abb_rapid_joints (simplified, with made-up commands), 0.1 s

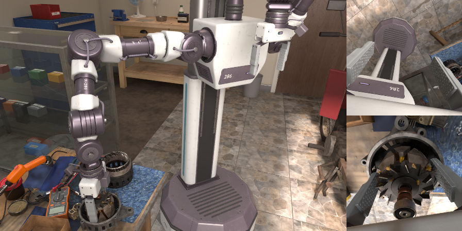R joints 5 97 -48 92 -47 5 29, 255 -615 76, 0 0 -100, -89 46 0, 91. L joints 146 4 -95 115 -58 49 -147, 306 -47 472, 0 0 -100, 0 -100 0, 104. Torso joints 586. Camera 885 -659 711, -80 39 -46, 43 90 1
T_ROB_R: MoveAbsJ [4.9,97.1,-47.9,92.4,-46.6,5.5,28.5], v10, fine, tool0;
T_ROB_R: g_MoveTo 91.3;
T_ROB_L: MoveAbsJ [146.5,4.4,-94.8,115.4,-58.4,49.2,-146.7], v10, fine, tool0;
T_ROB_L: g_MoveTo 104.0;
Set_torso [586.1];

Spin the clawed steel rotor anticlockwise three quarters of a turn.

T_ROB_R: MoveAbsJ [5.6,97.1,-48.2,92.4,-47.1,5.4,35.9], v30, fine, tool0;
T_ROB_R: g_MoveTo 94.6;
T_ROB_L: MoveAbsJ [146.5,4.4,-94.8,115.4,-58.4,49.2,-146.6], v10, fine, tool0;
